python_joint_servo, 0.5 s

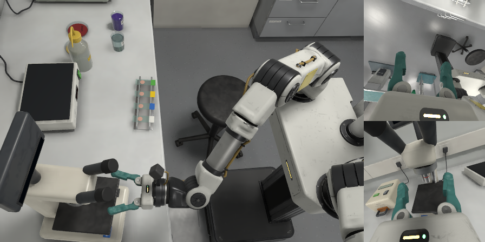R joints -32 59 12 72 50 -62 -44, 645 131 257, 100 -9 0, -9 -100 0, 72. L joints 7 41 -77 60 -139 -104 112, 369 505 431, 0 0 -100, 0 -100 0, 72. Torso joints 772. Camera 579 327 947, -14 -47 -87, -99 11 10
right.servo_j([-0.559, 1.028, 0.216, 1.258, 0.881, -1.083, -0.765])
right.gripper.move(0.072)
left.servo_j([0.131, 0.707, -1.341, 1.051, -2.429, -1.823, 1.950])
left.gripper.move(0.072)
torso.move(0.772)

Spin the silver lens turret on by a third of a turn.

right.servo_j([-0.523, 1.169, 0.202, 0.972, 0.894, -0.944, -0.866])
left.servo_j([0.130, 0.706, -1.341, 1.052, -2.430, -1.822, 1.949])
